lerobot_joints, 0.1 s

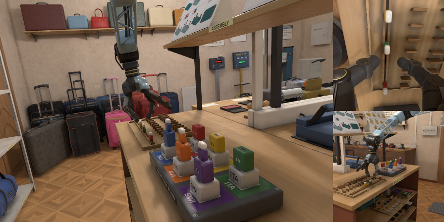R joints 42 93 58 102 72 -60 -93, 693 14 96, 10 -4 -99, 94 -34 11, 32, tips 0 -29 176, 30 124 157, 0 27 178, -30 124 157. Torso joints 879. Camera 247 -771 304, 58 78 -21, 79 -61 -9
{"j1.pos": 42.2, "j2.pos": 92.7, "j3.pos": 58.0, "j4.pos": 102.2, "j5.pos": 72.3, "j6.pos": -59.5, "j7.pos": -92.9, "grip.pos": 21, "thumb_x.pos": 0.0, "thumb_y.pos": -28.6, "thumb_z.pos": 175.8, "index_x.pos": 30.3, "index_y.pos": 124.2, "index_z.pos": 156.9, "middle_x.pos": 0.0, "middle_y.pos": 27.0, "middle_z.pos": 178.1, "ring_x.pos": -30.3, "ring_y.pos": 124.4, "ring_z.pos": 156.8, "t1.pos": 879.0}

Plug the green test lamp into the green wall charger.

{"j1.pos": 41.3, "j2.pos": 93.9, "j3.pos": 57.9, "j4.pos": 101.0, "j5.pos": 71.4, "j6.pos": -59.3, "j7.pos": -92.4, "grip.pos": 21, "thumb_x.pos": 0.0, "thumb_y.pos": -28.3, "thumb_z.pos": 175.3, "index_x.pos": 30.3, "index_y.pos": 124.1, "index_z.pos": 157.0, "middle_x.pos": 0.0, "middle_y.pos": 27.1, "middle_z.pos": 178.0, "ring_x.pos": -30.3, "ring_y.pos": 124.4, "ring_z.pos": 156.8, "t1.pos": 880.2}
